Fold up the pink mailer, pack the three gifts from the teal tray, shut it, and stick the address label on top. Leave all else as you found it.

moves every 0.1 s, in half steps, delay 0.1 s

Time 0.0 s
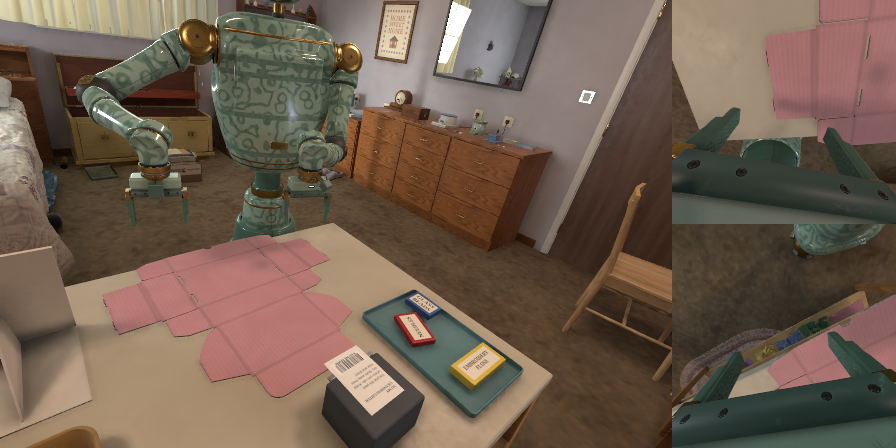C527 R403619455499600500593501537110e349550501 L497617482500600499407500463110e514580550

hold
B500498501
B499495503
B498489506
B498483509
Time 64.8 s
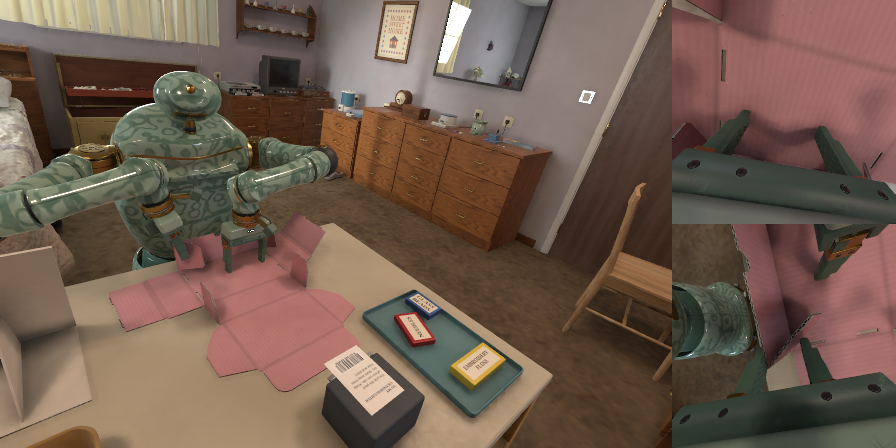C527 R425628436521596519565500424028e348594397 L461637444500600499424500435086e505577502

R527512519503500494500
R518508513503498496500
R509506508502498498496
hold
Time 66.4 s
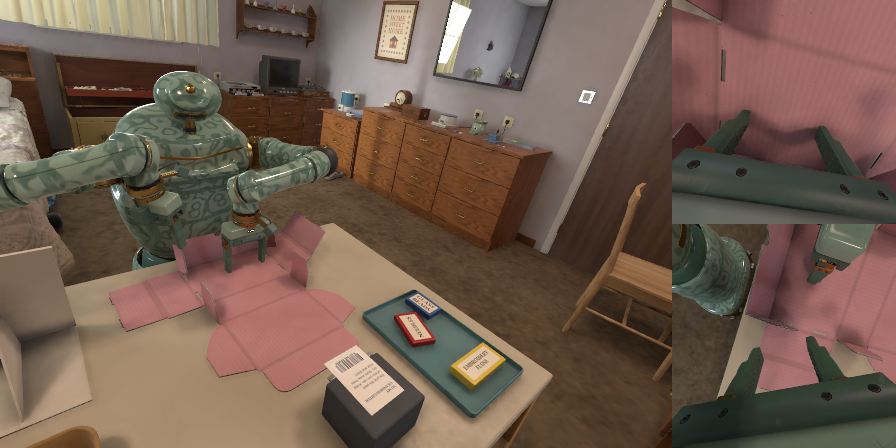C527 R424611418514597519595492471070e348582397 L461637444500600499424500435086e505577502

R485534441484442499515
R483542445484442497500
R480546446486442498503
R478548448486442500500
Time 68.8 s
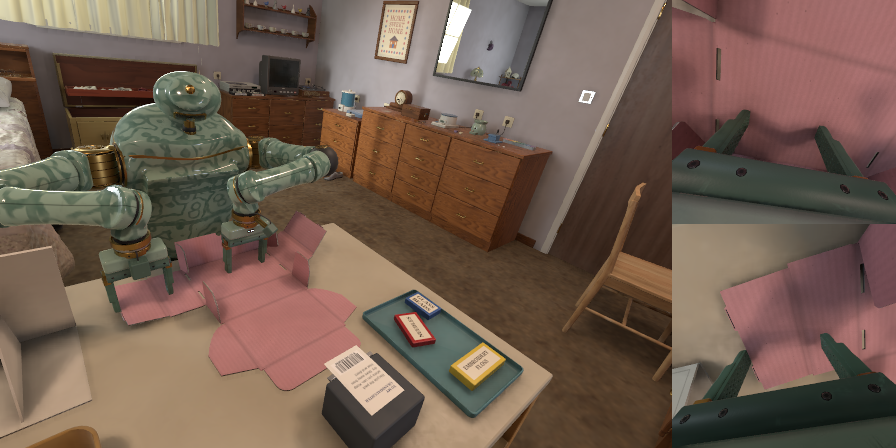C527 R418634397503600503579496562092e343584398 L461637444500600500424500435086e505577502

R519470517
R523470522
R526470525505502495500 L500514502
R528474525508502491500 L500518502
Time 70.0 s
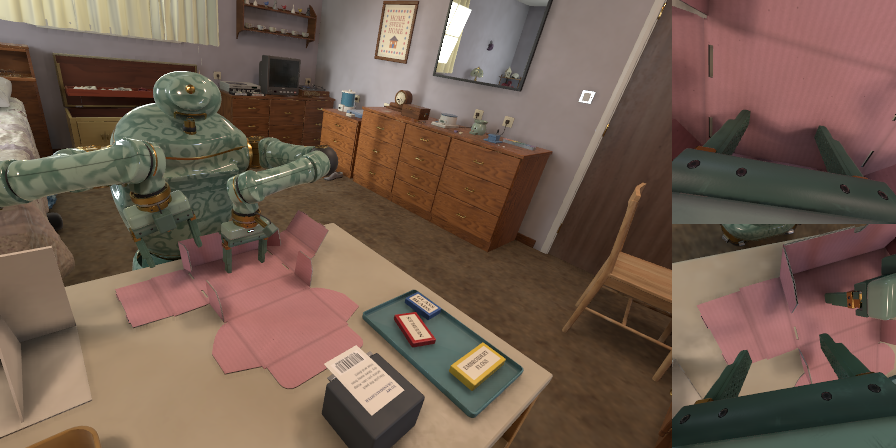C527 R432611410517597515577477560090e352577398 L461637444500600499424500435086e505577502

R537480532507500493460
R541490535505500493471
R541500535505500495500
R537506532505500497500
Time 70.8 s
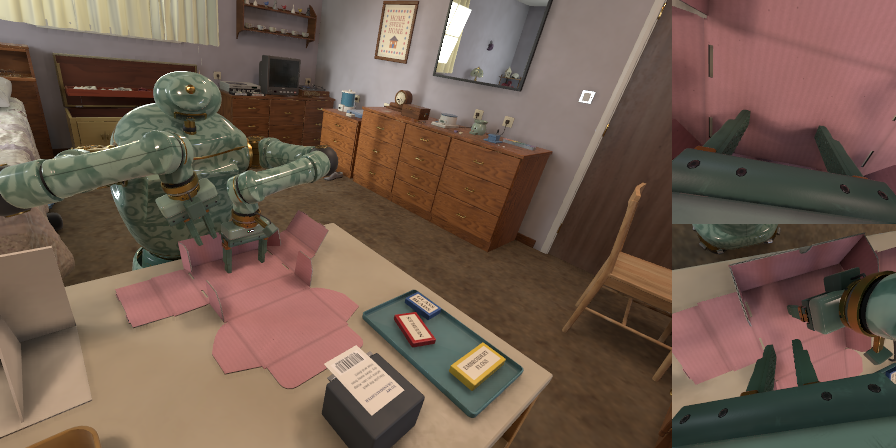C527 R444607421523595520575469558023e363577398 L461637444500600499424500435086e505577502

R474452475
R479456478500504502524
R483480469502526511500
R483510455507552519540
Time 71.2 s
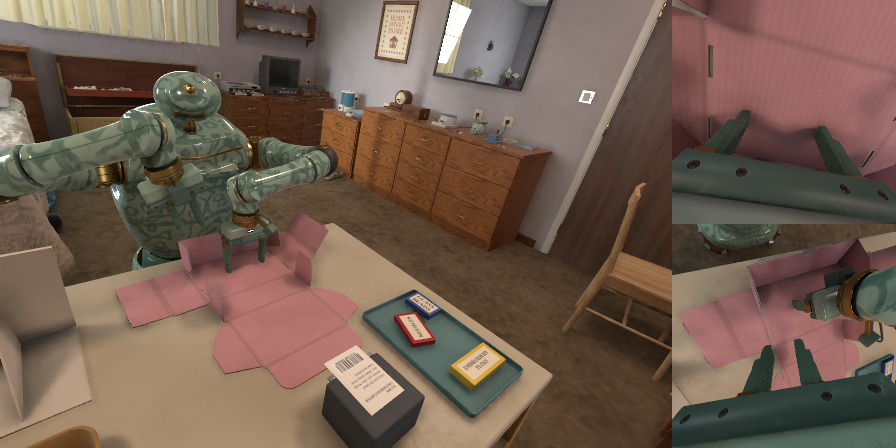C527 R439597416523595520578469555043e358573399 L461637444500600499424500435086e505577502

R484524449509564522523
R486524449508564524526
R496524451508564524500
R508526453508564524506
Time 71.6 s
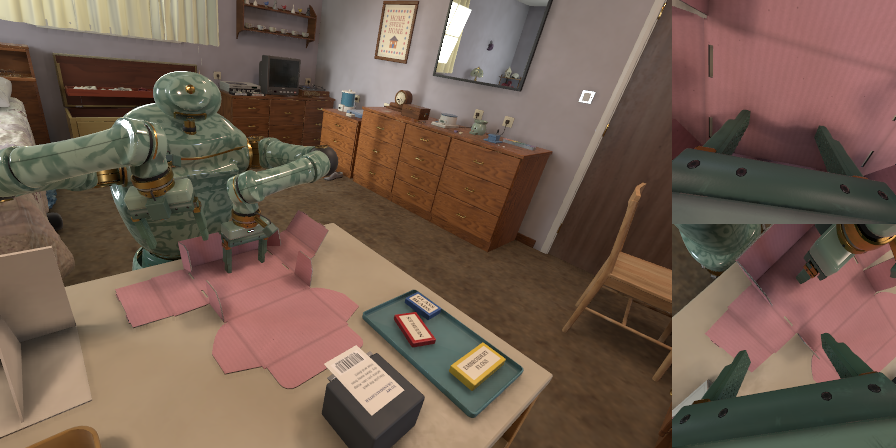C527 R435602405516597517598482512094e357572399 L461637444500600499424500435086e505577502

R525530459508564524500
R540530466508564524500
R555534472509564522500
R562532478507564521500
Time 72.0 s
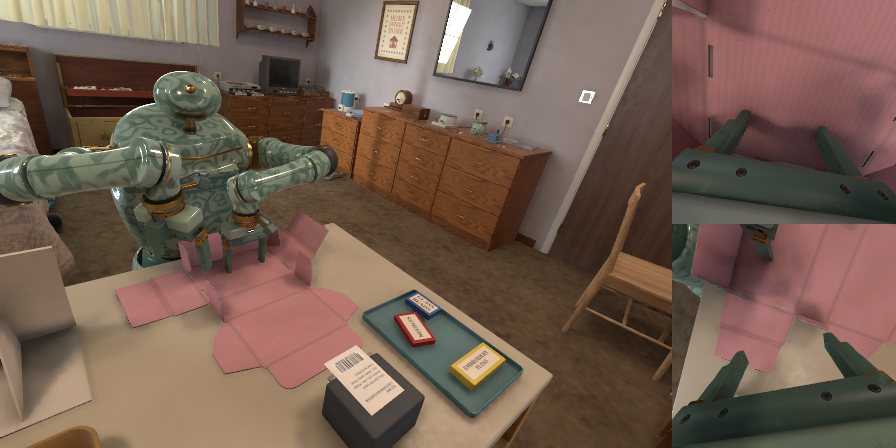C527 R441608397507598518593500464100e366573399 L461637444500600499424500435086e505577502

R559524487506562523500
R547516495507558521500
R529508499504536513500
hold
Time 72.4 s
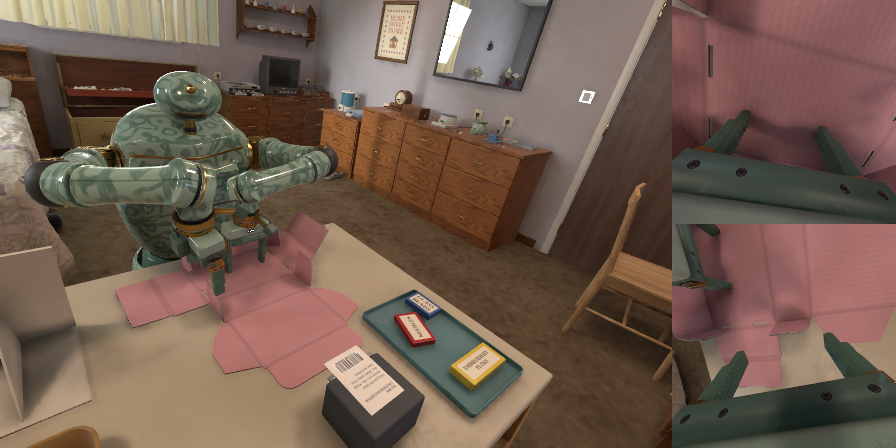C527 R452612395500598521568515428100e382573403 L461637444500600499424500435086e505577502

hold
R500500500498500498500
hold
hold
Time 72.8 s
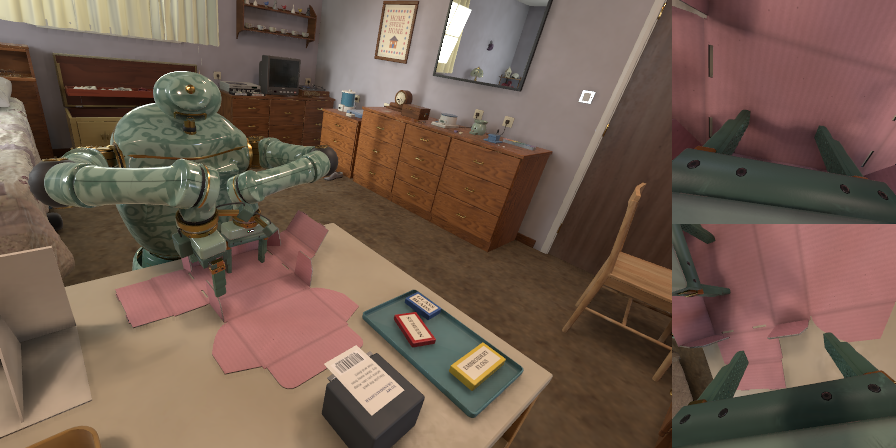C527 R452612395500598520566515426100e384573404 L461637444500600499424500435086e505577502

R522502489499476496500
R538504480495452493500
R511504484493442493500
R465502492491440491497
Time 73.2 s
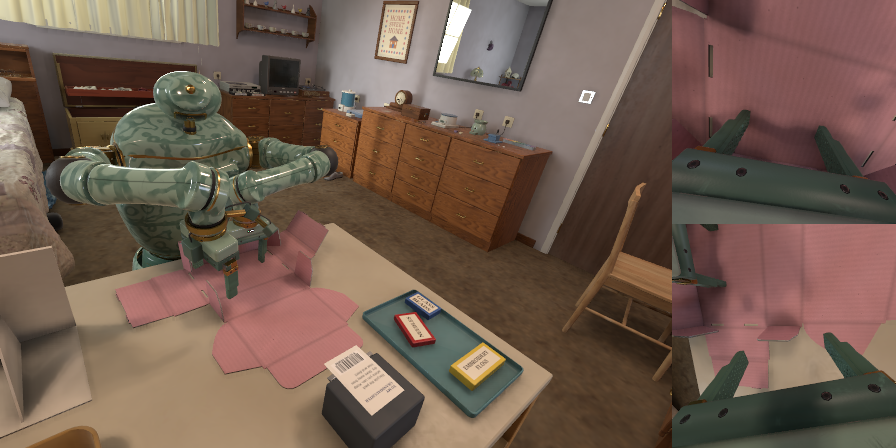C527 R457613393499598518581512443100e389572407 L461637444500600499424500435086e505577502

R430498505492440489500
R415496523493442491497
R406496531493442493500
R404498531493442493497
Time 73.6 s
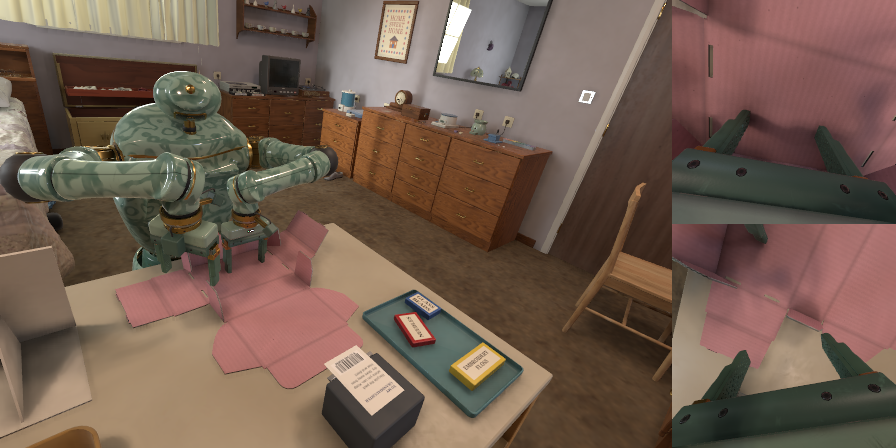C527 R442613395499599512598503483094e374571402 L461637444500600499424500435086e505577502

R407512524495442493500
R413530514495442493500
R431552499495442493500
R452572486495442493500
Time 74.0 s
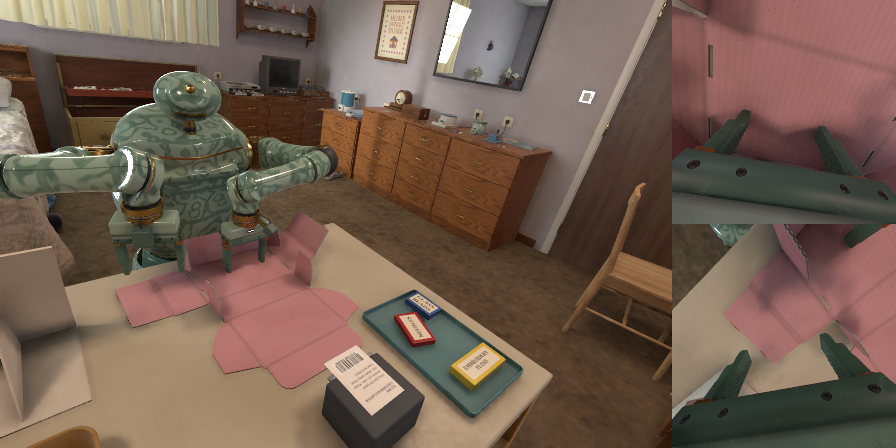C527 R423617399501600506596497526091e352572399 L461637444500600499424500435086e505577502

R468584487495446495500
R477586492495454495500
R486572496497474495500
R496550499
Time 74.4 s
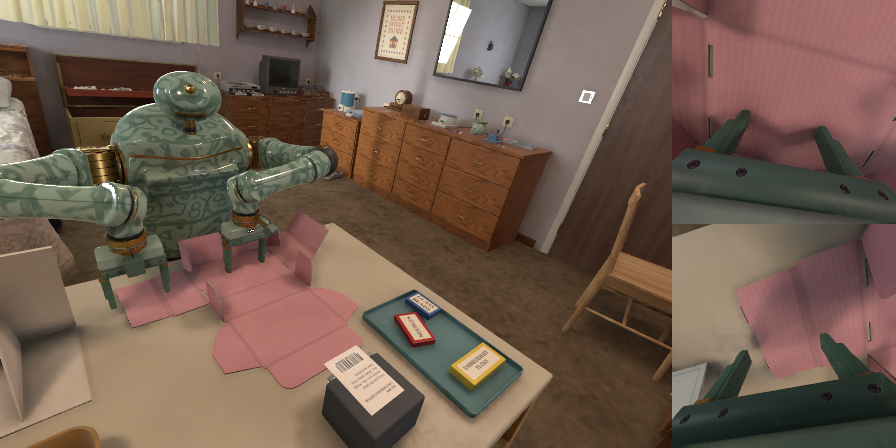C527 R416634397503600503580495560091e342581398 L461637444500600499424500435086e505577502

R500526500500500500500
R502512500
hold
hold
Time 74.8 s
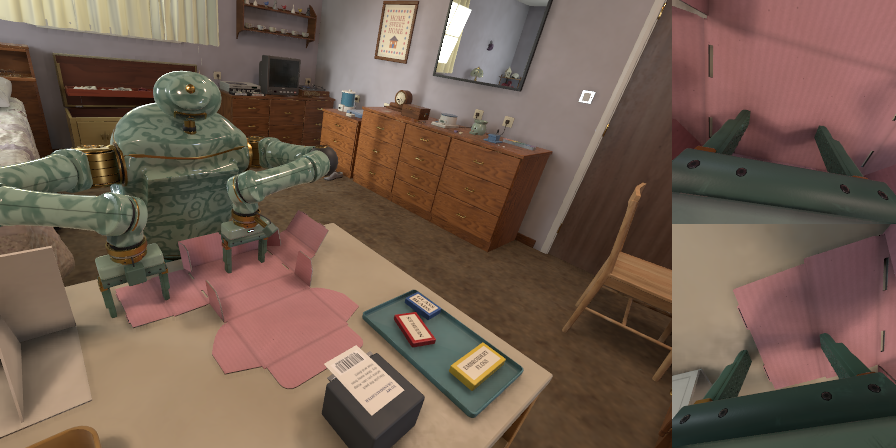C527 R416638397503600502579497561091e341583398 L461637444501600499424500435086e505577502

R509508506 L500514500
R518506513 L500510500
R525504520505500497497
R525502520
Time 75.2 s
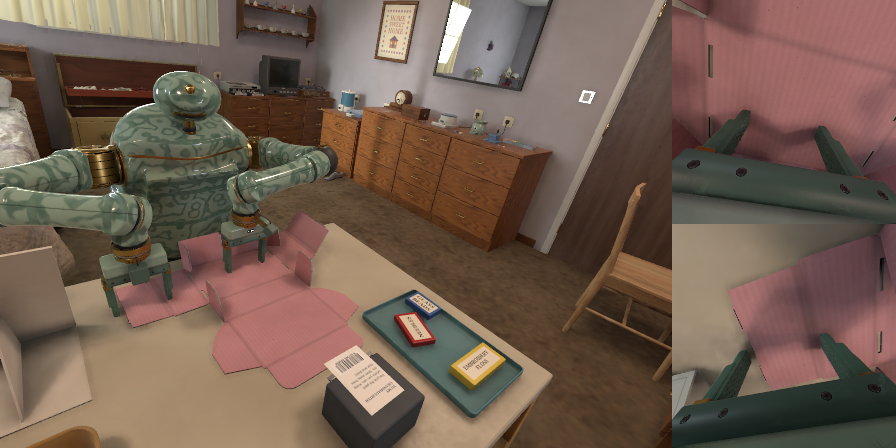C527 R417638398502600502580498560092e343583398 L461637444500600500424500435086e505577502

R516496513
R513490510
R498500498500500500500 L502500500500500500500
hold
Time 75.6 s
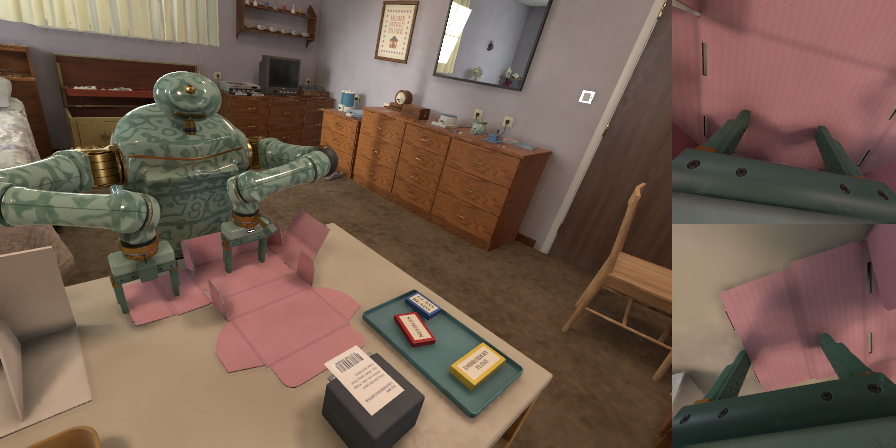C527 R420637400503600503579496561090e345582397 L461637444500600499424500435086e505577502

hold
hold
hold
R503500505 L500508500
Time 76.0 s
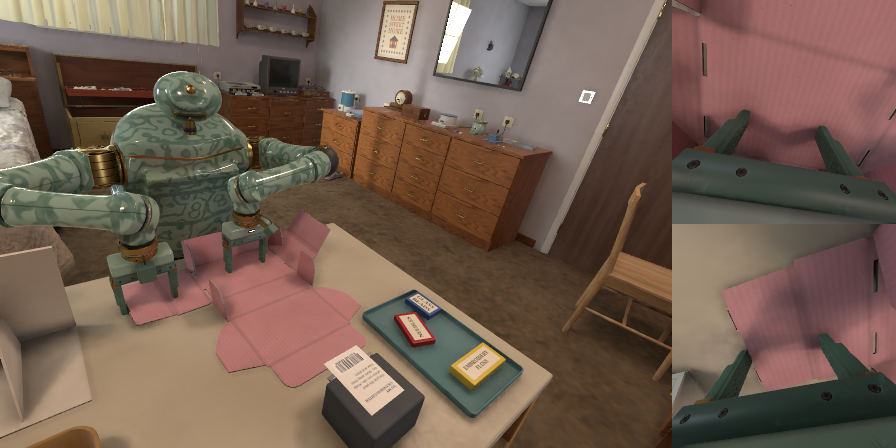C527 R419638399502600502579497561090e345583397 L461637444500600500424500435086e505577502

R505502507 L500514502
R507502507
R507502507
R507496507502500498500
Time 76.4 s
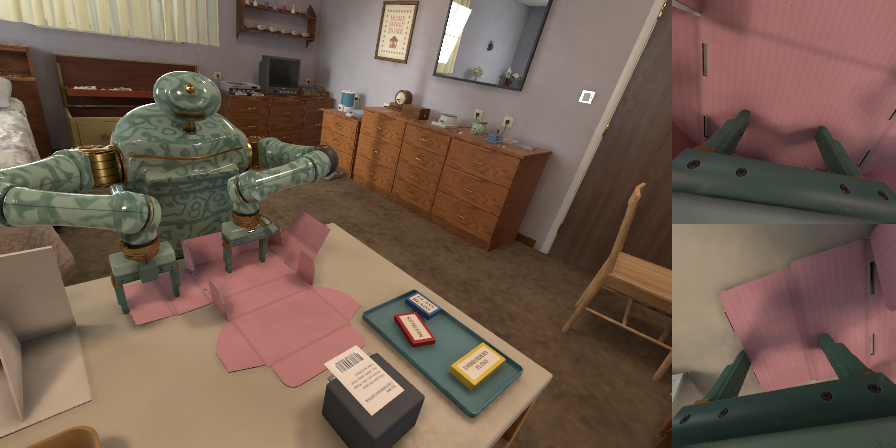C527 R420638400502600502579497561091e346583397 L461637444500600499424500435087e505577502

R507486505505500495500 L498514500
R507478507
R509476508
R513474510
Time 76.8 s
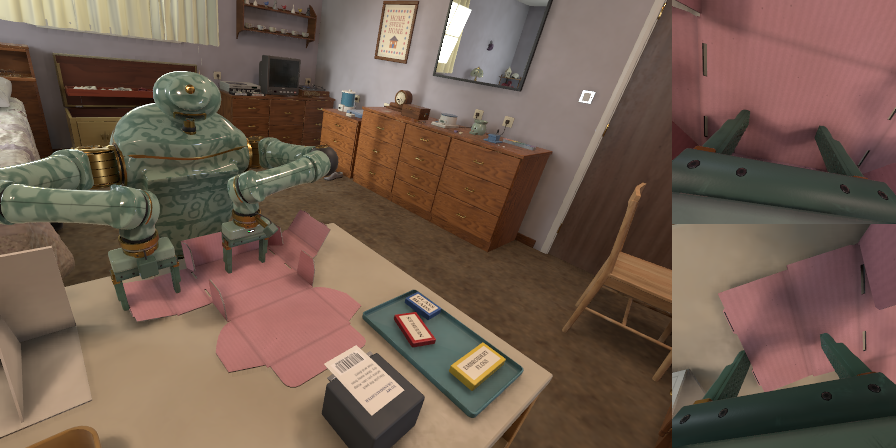C527 R420635400504600503579495561092e346582397 L461637444500600499424500435087e505577502

R516472513
R521472518
R525472522
R530476527505500495507 L498516500
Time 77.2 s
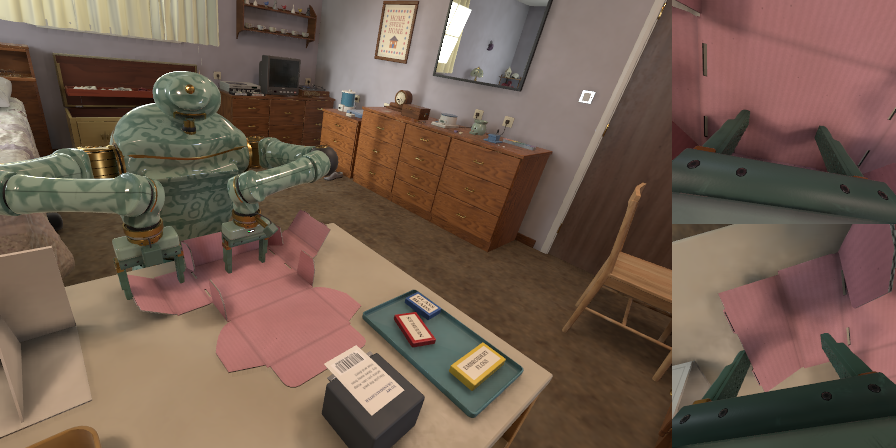C527 R423628402503600502580496561093e348579398 L461637444500600499424500435087e505577502

R532482529508500491500
R530480525510500487500
R527476521510500487500 L500518502
R525462520510502489510
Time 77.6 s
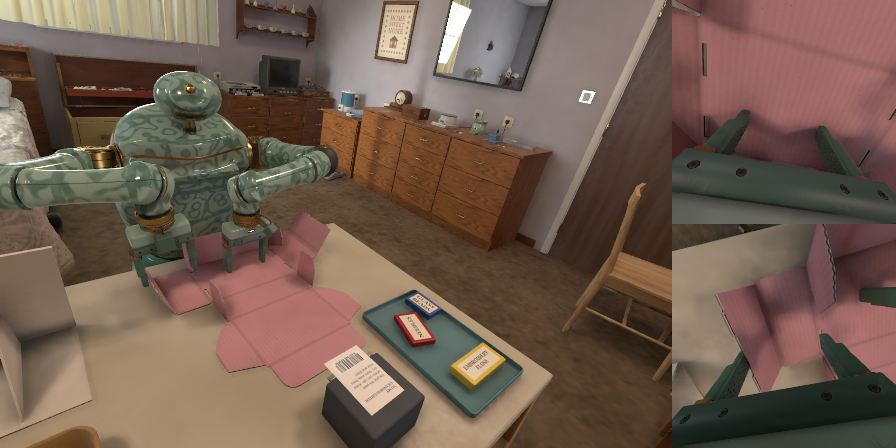C527 R429623408509599507579489560090e352577398 L461637444500600499424500435087e505577502

R527448523510500489475
R527446523508500489500
R525452520508500491460
R528462525507500493479
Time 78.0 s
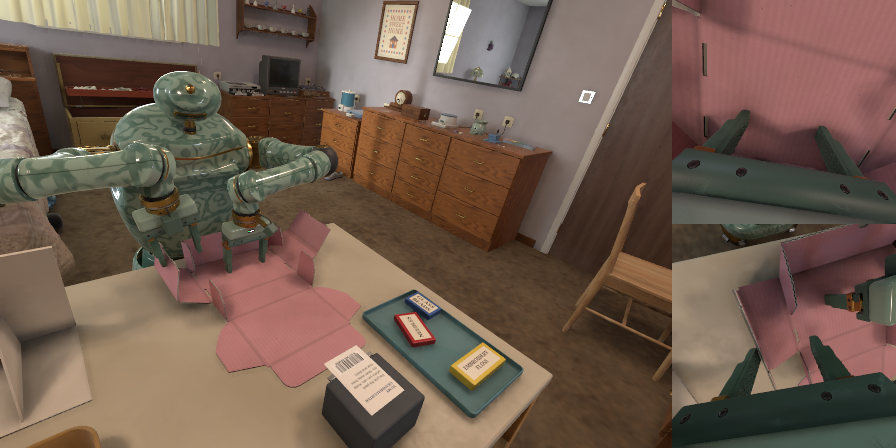C527 R434613412516598513578479559051e354575398 L461637444501600499424500435087e505577502

R534472530507500493484
R539482535505500493500
R539490535505500493492
R537498532505500493500
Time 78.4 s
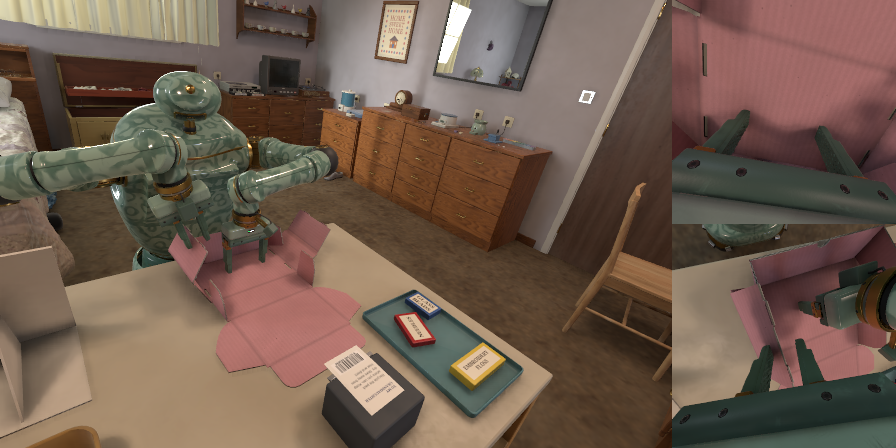C527 R442607419521596517577473558023e360573399 L461637444500600499424500435087e505577502

R532504525505500495500
R520506515
R504500503
R489480490
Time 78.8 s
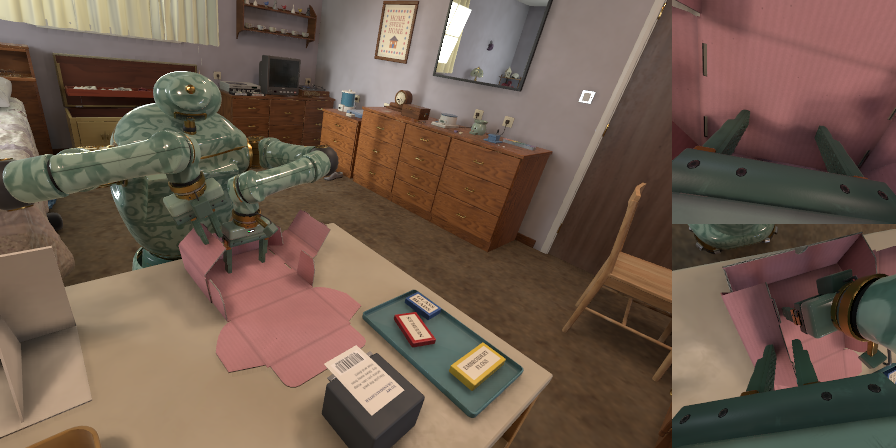C527 R447608424523595520576470557023e365575399 L461637444500600499424500435087e505577502

R481460483
R479452480
R481456481502504502524
R483482469505526509500
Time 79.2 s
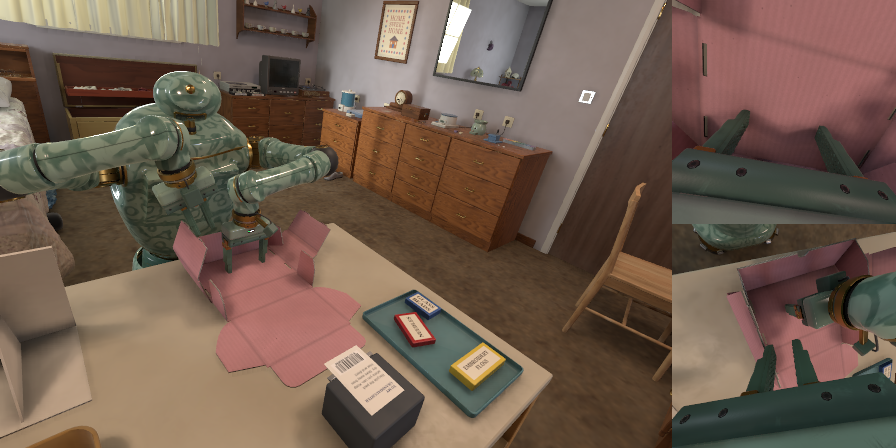C527 R443599420524595520576469557023e362571399 L461637444500600499424500435087e505577502

R483510455507550517539
R484522447508562524500
R486522449508564524524
R495524453506564523500
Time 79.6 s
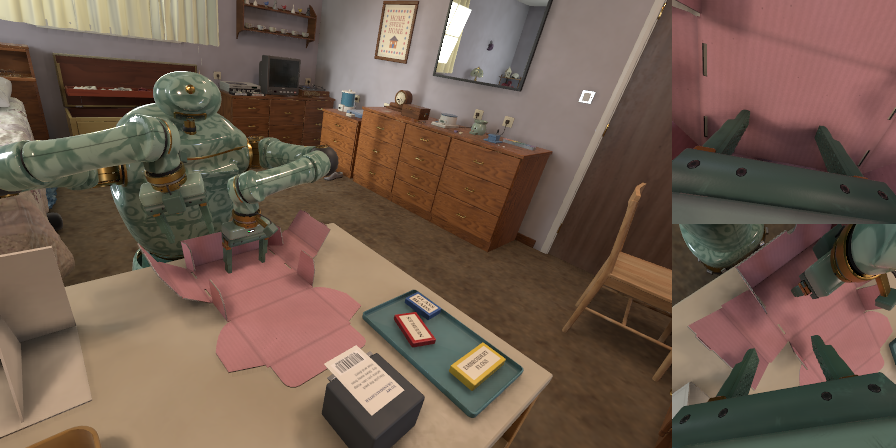C527 R439601411518597517595478524085e360570400 L461637444500600499424500435087e505577502

R505526454506564523506
R525528459508564524500
R540532466509564522500
R555534470508564524500
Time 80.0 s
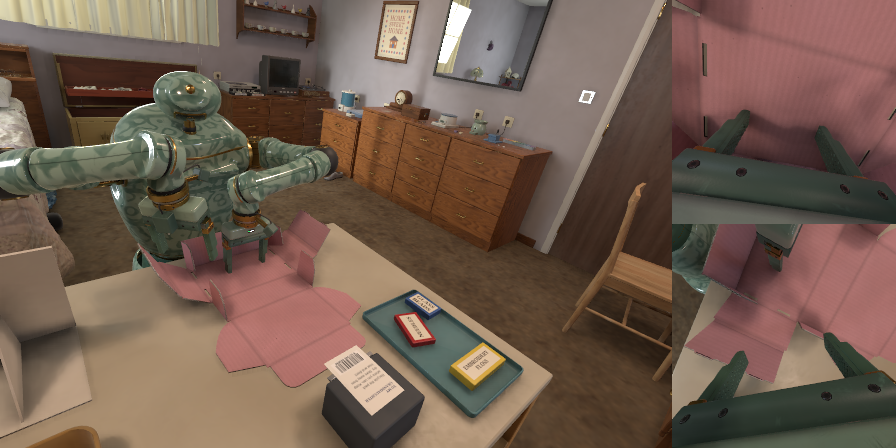C527 R442606402509598517597495475100e365570400 L461637444501600499424500435087e505577502

R562532478508564524500
R559526487506564523500
R547516495507558519500
R529508499504536511500
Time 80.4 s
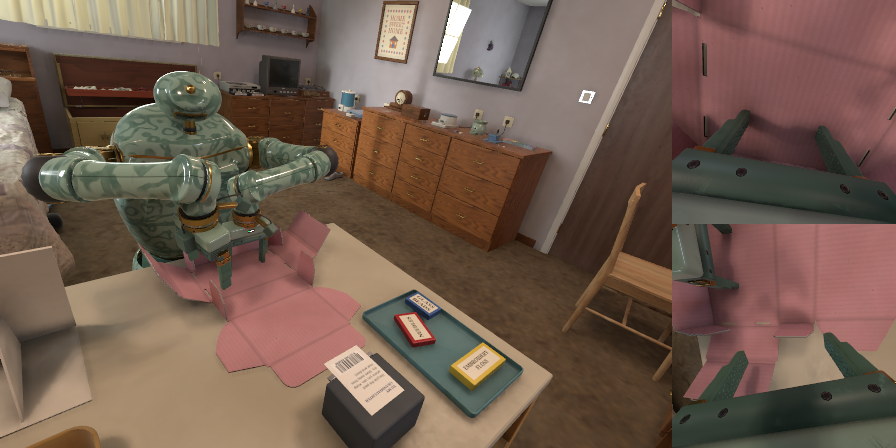C527 R453612398501598520573513433100e382571404 L461637444500600499424500435087e505577502

hold
hold
hold
R502526500500500500500
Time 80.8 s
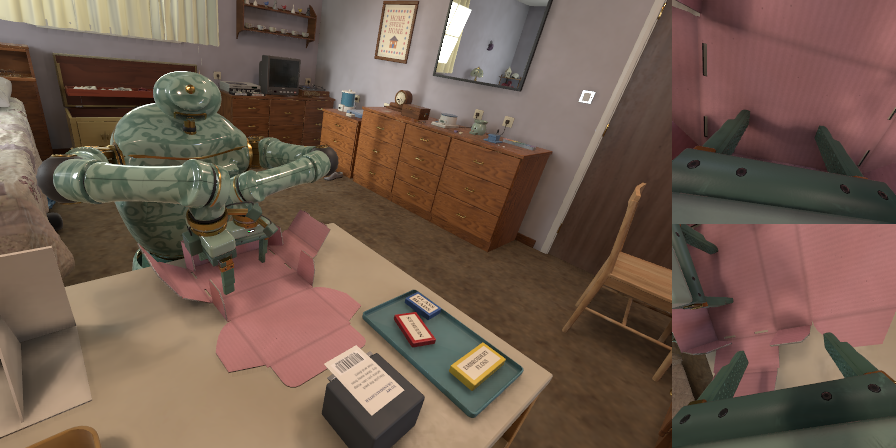C527 R456613398500598521565516426100e387572406 L461637444500600499424500435087e505577502

R502550502500502500500
R502562502
R499556504498502500500
R490534513
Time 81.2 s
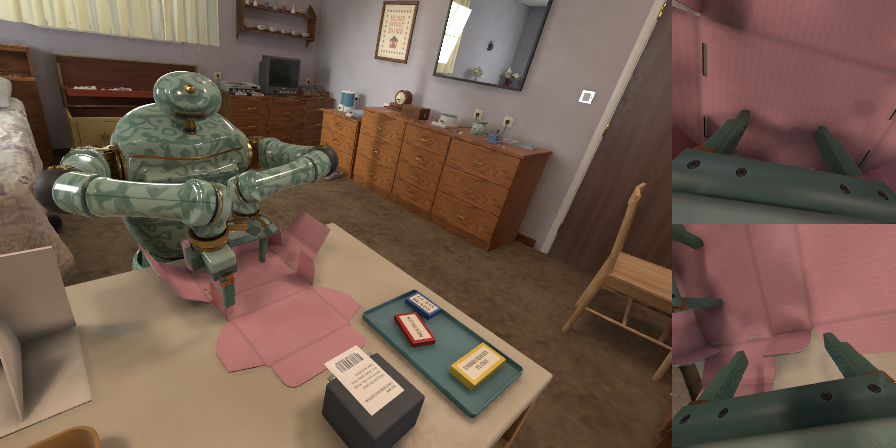C527 R456623398500598521565515425100e386577404 L461637444500600499424500435087e505577502

R480508521
R482490521
R485482518
R482476521
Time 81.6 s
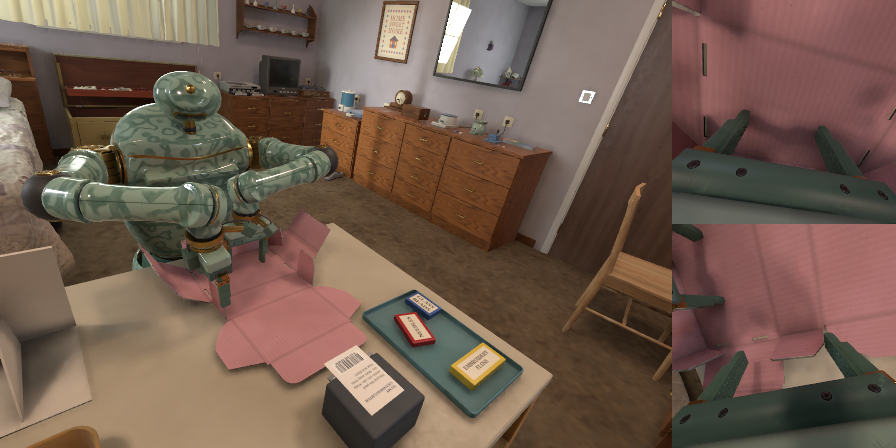C527 R453624402501598519564514425101e381579402 L461637444500600499424500435087e505577502

R478474525
R475476530
R472480534 L500518500
R472486538e479506493
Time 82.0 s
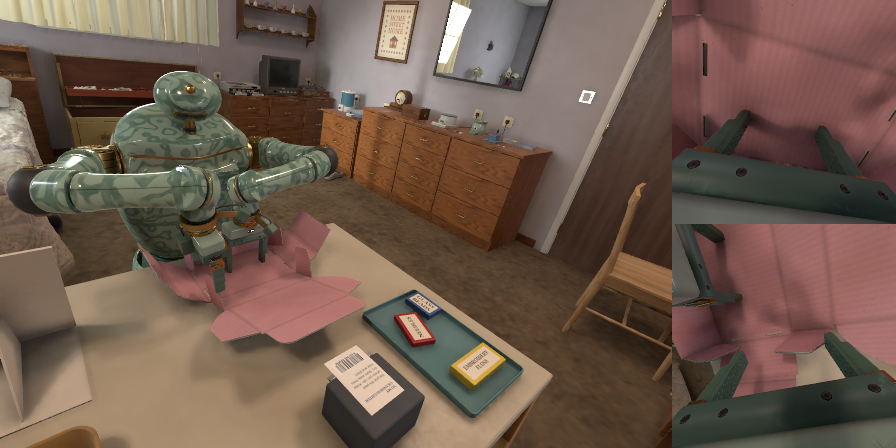C527 R449619407502598519564513425101e376577401 L461637444500600499424500435086e505577502

R470492536504498503504e479508493
R468498537505498505500
R467502539507500507504
R467510539
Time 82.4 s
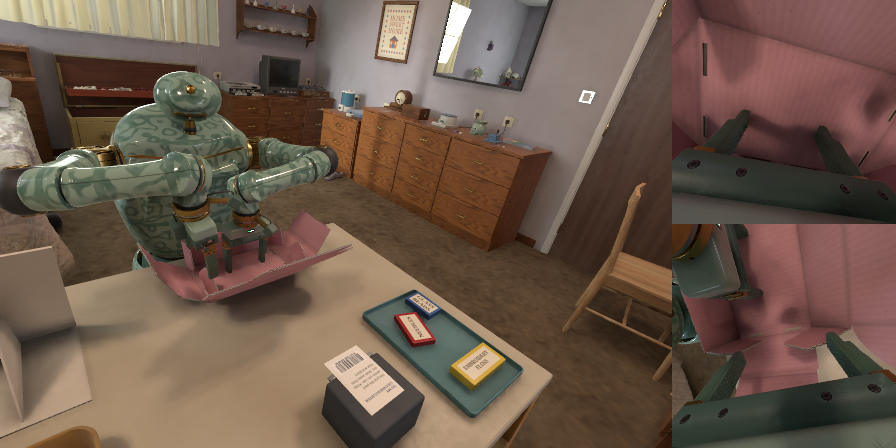C527 R443616414502598519565513425110e371577399 L461637444500600499424500435086e505577502

R468516537
R470522534507498507500
R477524527509498508500
R487522516
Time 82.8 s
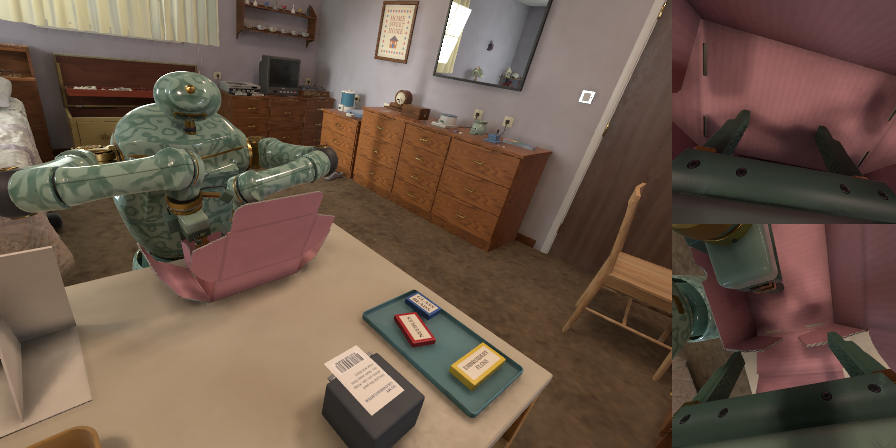C527 R437617421501598520565514425109e366578398 L461637444501600499424500435086e505577502

hold
hold
R500514498
R500516498503500505500
R496522497496504497500
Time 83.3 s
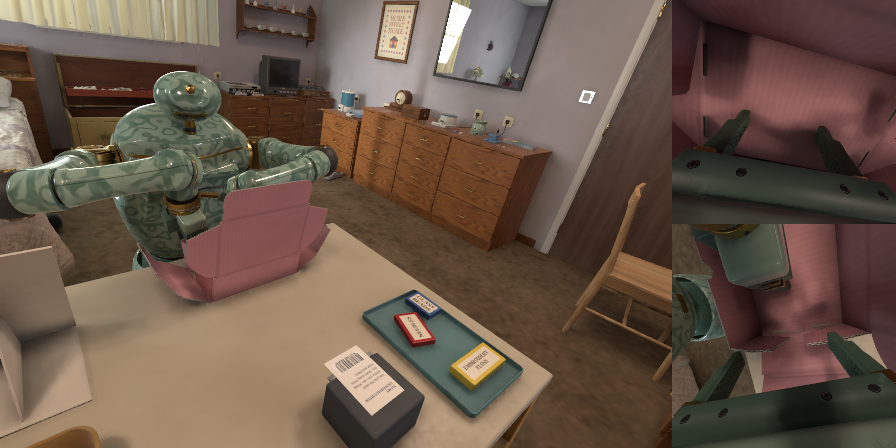C527 R436617423501598521565515426109e365579398 L461637444501600499424500435086e505577502

R492528497489506492495
R497526495493504495500
R503520494500502502489
R505516493502500502500
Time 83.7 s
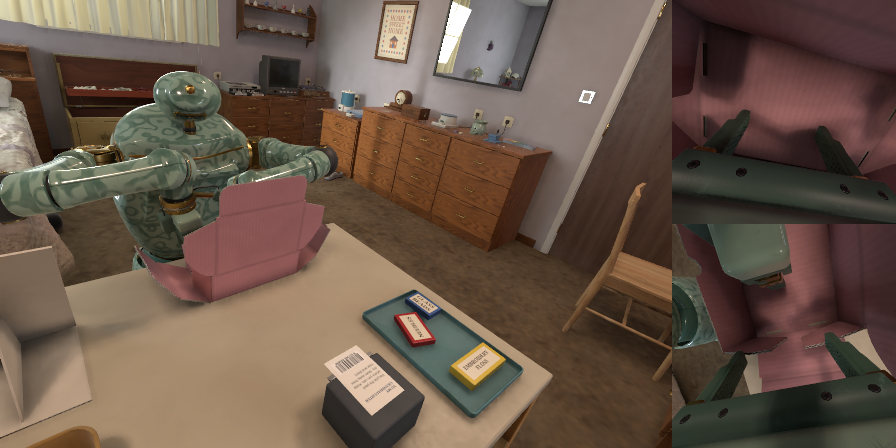C527 R435620422507599513564505423097e362581397 L461637444501600499424500435086e505577502

R505514493502500502495
R507516493500500500500
R507516493498502500494
R507518493498502500500
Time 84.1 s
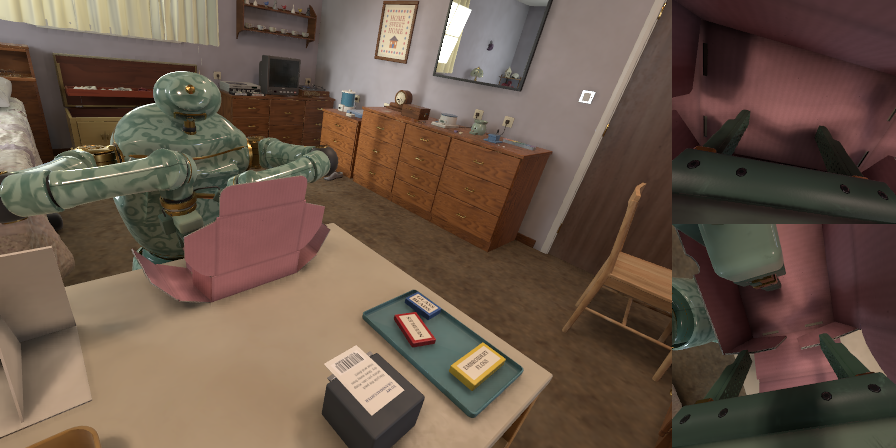C527 R436620421509599511564503423083e362581397 L461637444501600499424500435086e505577502

R505516493496500497495
R506518491495500495500
R505516493495502495495
R505518495496502499500
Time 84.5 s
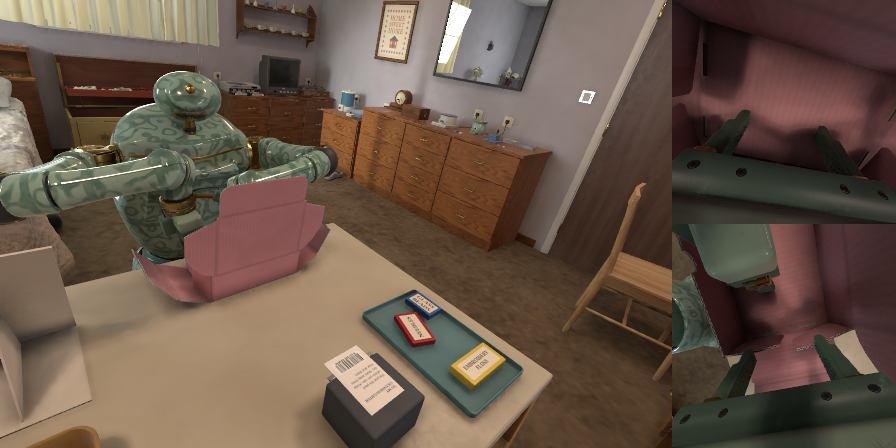C527 R437621420513599507563498422072e361581397 L461637444501600499424500435086e505577502

R503516496498500502488
hold
L502512500
L511488508
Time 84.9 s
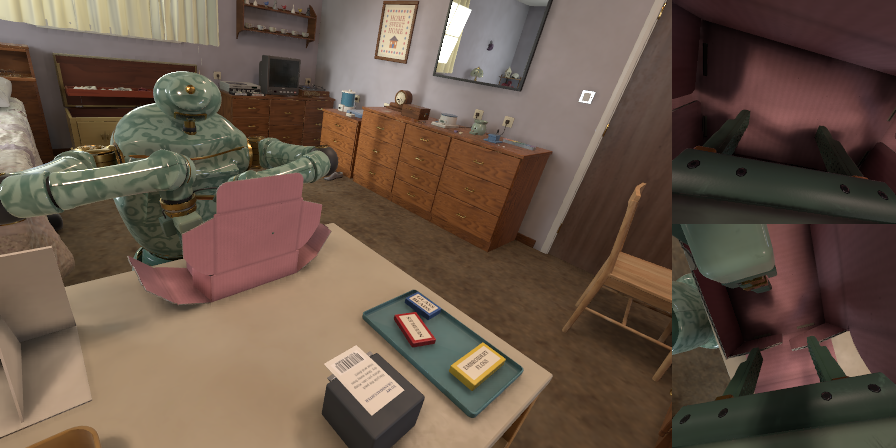C527 R437621420513599505562496422059e361582397 L461637444500600499424500435086e505577502

L521458518
L530422525
L536406530500500500492
L543408535496494501500
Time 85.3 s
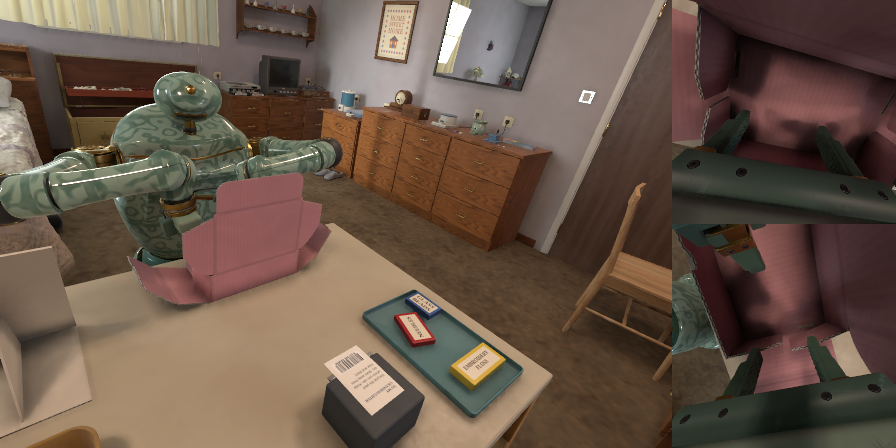C527 R437621420513599505563496422059e361582397 L466626449500600499424500435085e508572507

L548416540492490501484
L563434551489488502500
L574452558488486502484
L581464564488484502500
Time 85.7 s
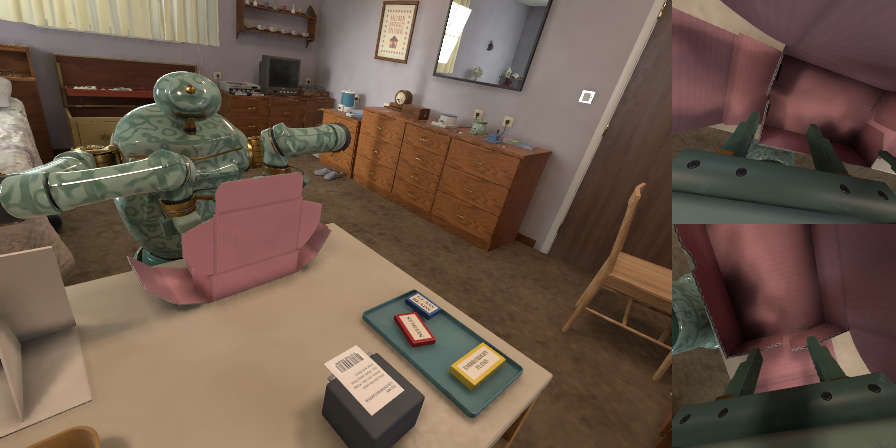C527 R437621420513599505563496422059e361582397 L478609458499600492429494430049e513563522

L583468564489484502484
L585476562489486502500
L588488557488486502485
L591508549488484502500
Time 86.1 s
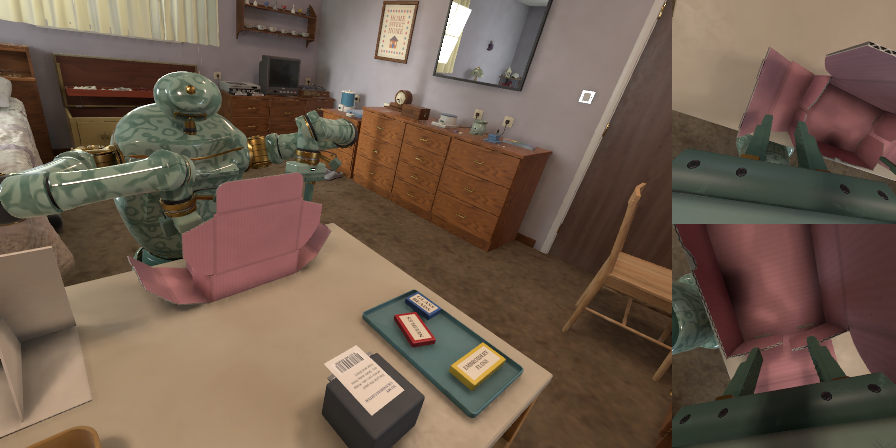C527 R437621420513599505563496422059e361582397 L496603472499598482437485423017e520565545

L587530540490484500500
L559566524492488501500
L527590506494492499500
L509582497
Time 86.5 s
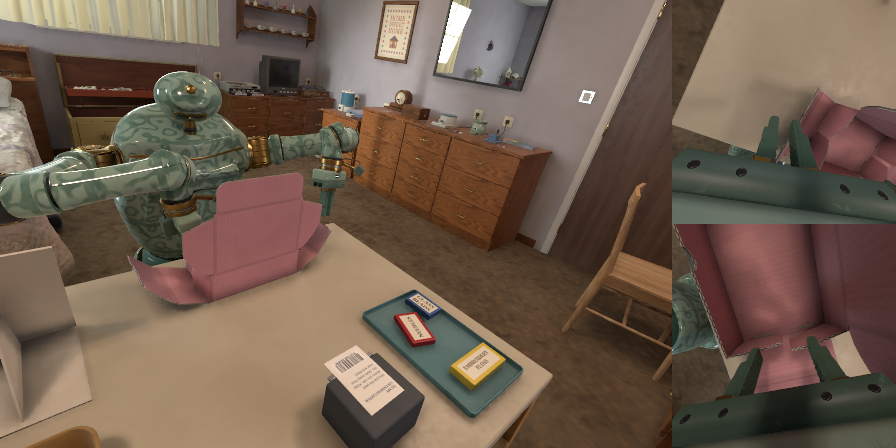C527 R437621420513599505563496422059e361582397 L511613479500597474445478419015e523574562

L500558498
L498530498
hold
hold
